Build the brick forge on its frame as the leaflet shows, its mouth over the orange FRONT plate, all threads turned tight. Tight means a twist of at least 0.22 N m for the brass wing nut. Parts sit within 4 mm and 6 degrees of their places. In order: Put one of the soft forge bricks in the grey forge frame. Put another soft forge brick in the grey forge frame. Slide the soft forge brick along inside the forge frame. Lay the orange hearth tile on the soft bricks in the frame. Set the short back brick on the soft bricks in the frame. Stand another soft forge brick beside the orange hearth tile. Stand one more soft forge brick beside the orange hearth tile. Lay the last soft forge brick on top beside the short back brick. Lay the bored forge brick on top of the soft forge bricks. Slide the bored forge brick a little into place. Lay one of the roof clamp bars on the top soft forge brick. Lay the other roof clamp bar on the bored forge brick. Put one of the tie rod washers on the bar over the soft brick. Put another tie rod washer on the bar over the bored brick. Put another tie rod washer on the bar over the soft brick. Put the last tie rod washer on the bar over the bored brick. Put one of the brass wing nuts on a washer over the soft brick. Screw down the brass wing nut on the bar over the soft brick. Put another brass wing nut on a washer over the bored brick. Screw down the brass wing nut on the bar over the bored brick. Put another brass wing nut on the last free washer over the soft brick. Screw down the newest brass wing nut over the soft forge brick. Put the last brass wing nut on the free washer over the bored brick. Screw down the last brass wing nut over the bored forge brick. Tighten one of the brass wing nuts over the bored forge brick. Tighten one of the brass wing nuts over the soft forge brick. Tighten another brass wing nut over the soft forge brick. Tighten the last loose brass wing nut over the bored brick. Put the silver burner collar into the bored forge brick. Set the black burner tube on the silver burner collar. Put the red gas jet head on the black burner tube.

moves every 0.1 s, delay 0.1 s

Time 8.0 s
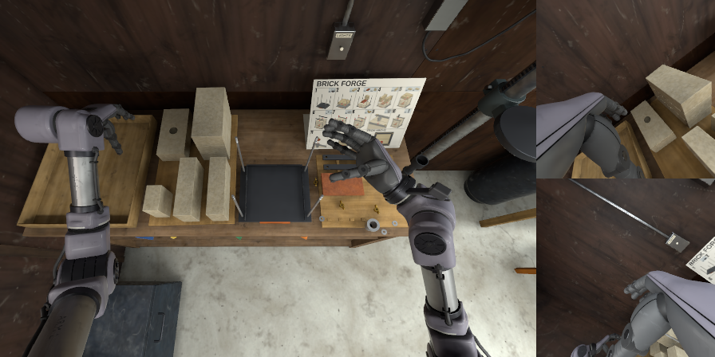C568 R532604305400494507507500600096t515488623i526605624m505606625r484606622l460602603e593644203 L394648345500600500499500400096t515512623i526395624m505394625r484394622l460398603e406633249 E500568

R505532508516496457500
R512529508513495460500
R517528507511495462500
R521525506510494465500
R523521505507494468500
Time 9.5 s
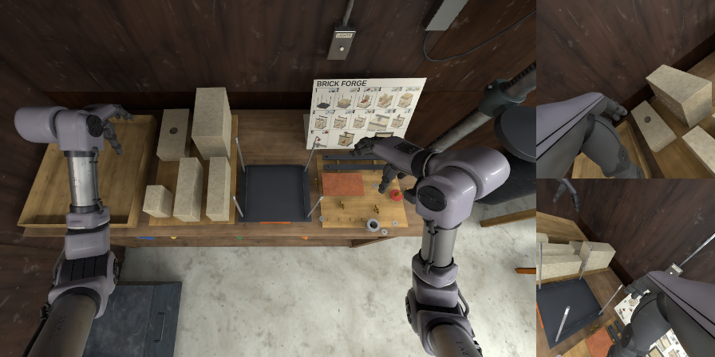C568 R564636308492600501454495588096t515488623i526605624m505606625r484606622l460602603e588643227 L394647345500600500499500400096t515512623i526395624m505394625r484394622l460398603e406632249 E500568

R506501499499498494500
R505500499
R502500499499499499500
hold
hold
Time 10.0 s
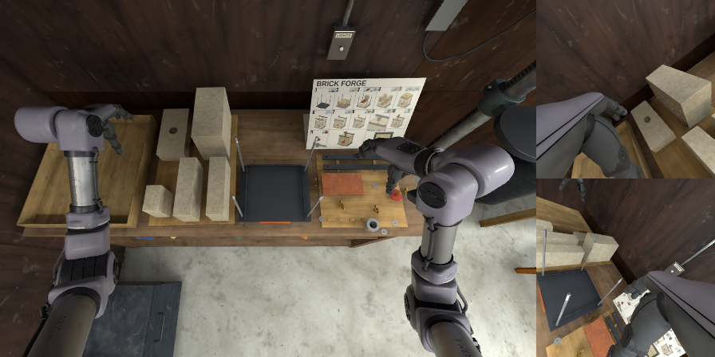C568 R567636308500600500451500587096t515488623i526605624m505606625r484606622l460602603e587643229 L394648345500600500499500400096t515512623i526395624m505394625r484394622l460398603e406632249 E500568

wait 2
Lt500503499i501495498m500498499
Lt500512495i501491495m500490495r499495497l500498499
Lt500519490i503478485m500482489r499490494l499493496
Lt500522486i503478483m500482487r498482488l497486489
Lt500515488i502483484m500483486r498481486l496480482
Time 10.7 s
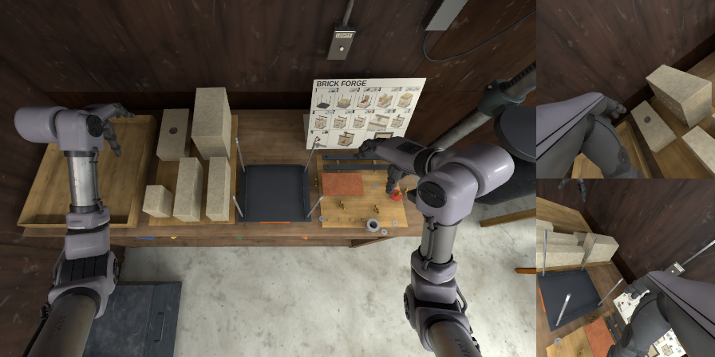C568 R567636308500600500451500587096t515488623i526605624m505606625r484606622l460602603e587643229 L394647345500600500499500400096t515522619i527385620m505385620r483389619l460396602e406632249 E500568

Ll496484485
Lm500493494r499493494
Lr499495495l499496495
L499498499t500499500i500501501m500503502r500503502l500502502
L496489496500503500500t500495503i499504505m500506505r501505505l501503504
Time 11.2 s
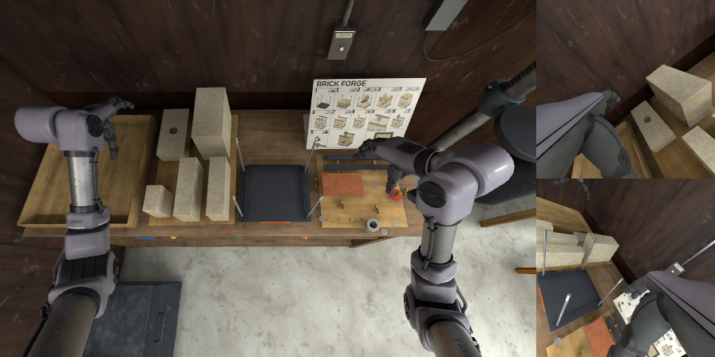C568 R567636308500600500451500587096t515488623i526605624m505606625r484606622l460602603e587643229 L394647345500600500499500400096t515537607i529368604m505367606r481369604l455377584e406632249 E500568

L492482491500507500500t500494504r501505504
L484493484500512501500t500495503i499505504m500505504r500504503l501503504
L479509477500516501500t500499500i500502501m500501500
L476517472500518501500t500495504i500504503m500502501
L475517473500518500500t500499500i500501501m500501501
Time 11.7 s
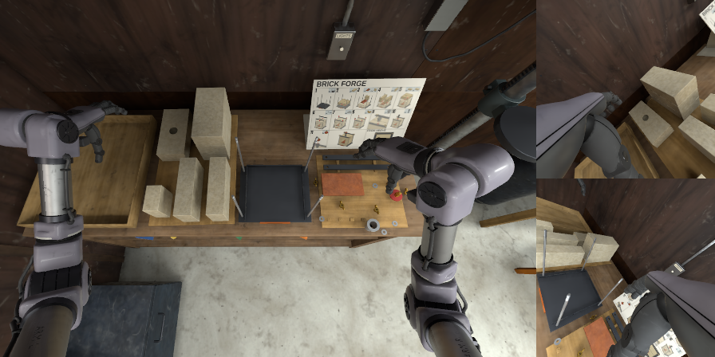C568 R567636308499600500451500587096t515488623i526605624m505606625r484606622l460602603e587643229 L388645339498600500482500402096t515531611i528374610m505374611r482375609l456381590e393628241 E500568

L476517474500518500500t500499501m500499500
L476518474500518501500t500495503i500502501m500501501
L476518473500518501500t500501499m500501501
L475518473500518500500t500502499m500502502
L475518474500518500500
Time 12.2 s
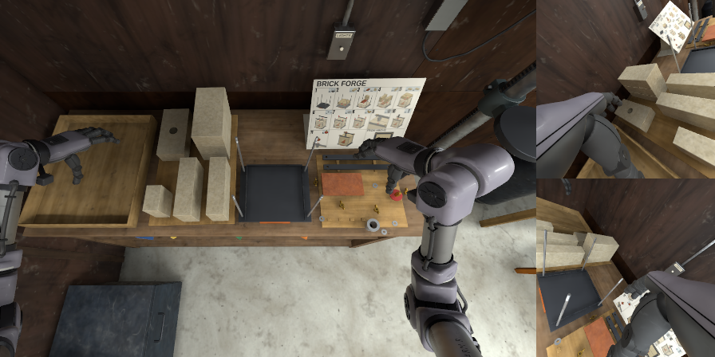C568 R567636308499600500451500587096t515488623i526605624m505606625r484606622l460602603e587643229 L376654326496600501452499412096t515527614i528376611m505374612r482376609l457382590e374616225 E500568

L476518474500518501500
L476518473500518501500
L476517473499518501500
L476518473499518501500
L478517475500517501500
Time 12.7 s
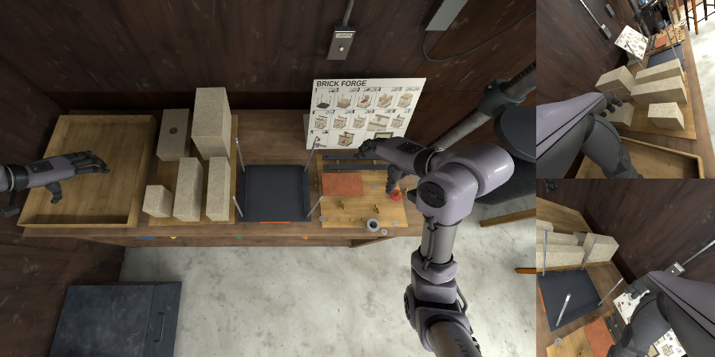C568 R567636308499600500451500587096t515488623i526605624m505606625r484606622l460602603e587643229 L361664310495600502423498437096t515531612i528377612m505376614r482376609l457382590e367607219 E500568

L481514479500514501500
L486510485499510501500
L494505493499505501500
hold
hold
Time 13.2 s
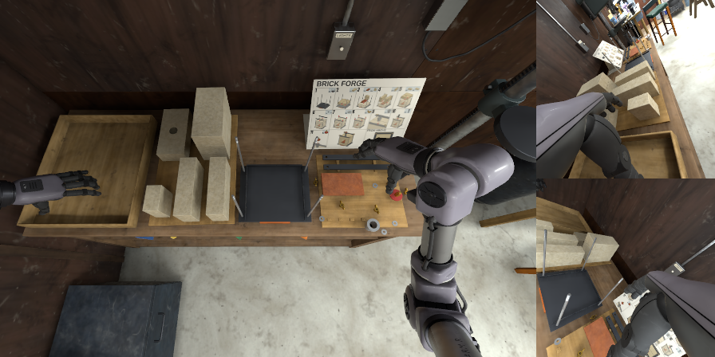C568 R567636308500600500451500587096t515488623i526605624m505606625r484606622l460602603e587643229 L352671300495600504410497456096t515531612i528377612m505376614r482376609l457382590e368607221 E500568

L500500500
B501500499
B506497492
B516491478
B527485462
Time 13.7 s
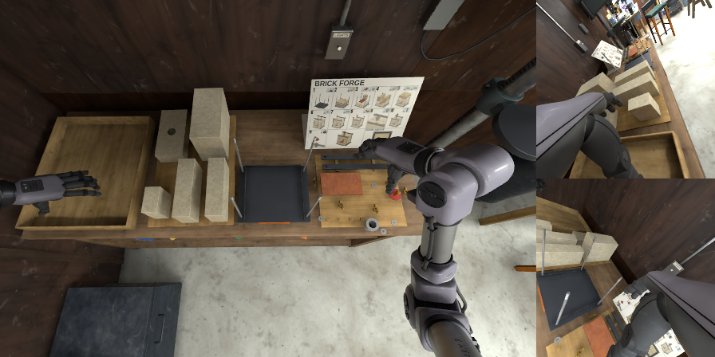C568 R568636308499600500452500588096t515488623i526605624m505606625r484606622l460602603e587643229 L353671302494600503410496456096t515531612i528377612m505376614r482376609l457382590e368607221 E500568

B536480449
R501499501 B543475439
B547472432
R501500501500500499500 B547471431
R500501499 B546472433
